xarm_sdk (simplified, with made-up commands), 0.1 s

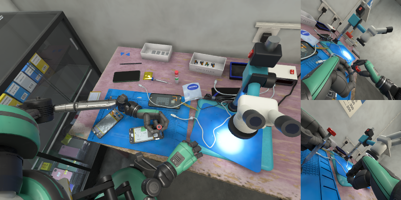R 494 46 50, 61 10 -79, 76 24 61, 0, tips 13 40 123, 21 48 125, 4 50 125, -12 51 122, -28 53 109. L 419 141 81, -10 -98 -15, -99 10 1, 0, tips 19 -38 106, 19 -54 107, 7 -45 63, -10 -43 56, -22 -41 51. Camera 362 -77 694, 13 52 -84, 88 -45 -15
right.set_servo_cartesian([494.3, 46.2, 49.7, 142.3, 4.0, 104.5])
right.set_gripper_position(0)
right.move_thumb(13.1, 39.6, 123.1)
right.move_index(21.1, 48.4, 125.0)
right.move_middle(4.2, 49.6, 125.0)
right.move_ring(-12.3, 51.0, 121.8)
right.move_little(-27.8, 52.8, 109.2)
left.set_servo_cartesian([419.3, 141.3, 80.9, 176.6, -81.6, -92.4])
left.set_gripper_position(0)
left.move_thumb(19.4, -37.8, 105.6)
left.move_index(19.4, -54.3, 107.1)
left.move_middle(6.8, -45.3, 62.8)
left.move_ring(-10.4, -42.9, 56.3)
left.move_little(-21.8, -41.3, 51.1)

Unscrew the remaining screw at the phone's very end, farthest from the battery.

right.set_servo_cartesian([494.6, 46.4, 49.5, 142.4, 4.0, 104.5])
right.set_gripper_position(2)
right.move_thumb(14.7, 42.4, 122.7)
right.move_index(22.1, 50.5, 125.0)
right.move_middle(4.3, 49.6, 124.6)
right.move_ring(-12.3, 50.9, 121.8)
right.move_little(-27.7, 53.4, 109.2)
left.set_servo_cartesian([420.4, 140.9, 78.7, 174.6, -82.4, -82.7])
left.move_thumb(20.9, -52.9, 97.4)
left.move_index(22.4, -39.5, 96.5)
left.move_middle(6.8, -44.9, 63.2)
left.move_ring(-10.6, -42.6, 56.3)
left.move_little(-21.2, -41.0, 51.7)
